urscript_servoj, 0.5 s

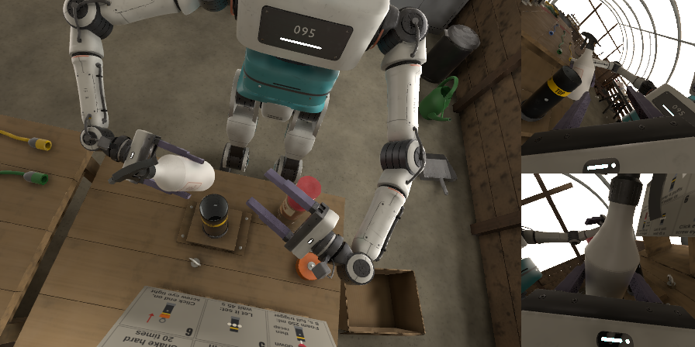R joints 52 68 -81 87 -1 62 -89, 458 -191 180, 17 98 -4, 86 -17 -49, 85. L joints 65 16 -59 44 146 -97 148, 483 -16 267, -50 -87 0, -44 25 86, 88. Torso joints 344. Base. Camera 712 -51 845, -42 4 -91, -18 97 13
servoj([0.9109, 1.1879, -1.4064, 1.5168, -0.0189, 1.0774, -1.5609]) # right
rq_move(86) # right
servoj([1.1305, 0.2727, -1.0294, 0.7765, 2.5562, -1.6951, 2.5787]) # left
rq_move(81) # left
set_torso([0.344])
set_base([0.000, 0.000, 0.0000])

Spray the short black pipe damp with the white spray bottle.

servoj([0.9267, 1.2548, -1.3566, 1.3758, -0.0974, 0.9455, -1.5793]) # right
rq_move(97) # right
servoj([1.1300, 0.2733, -1.0293, 0.7779, 2.5563, -1.6946, 2.5789]) # left
